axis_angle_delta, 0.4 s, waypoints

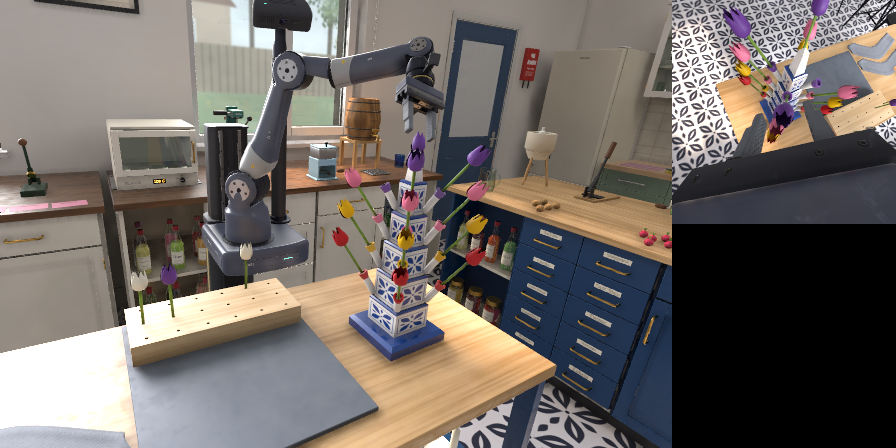R 514 261 458, 55 -36 -76, -19 -93 31, 52. Base. Camera 1216 -380 553, -80 49 -34, 50 86 5

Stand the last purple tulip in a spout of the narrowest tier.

position: -4.3 -3.3 1.0; rotation: 0.07 0.77 0.63 7.4
base: 0.0 0.0 0.0
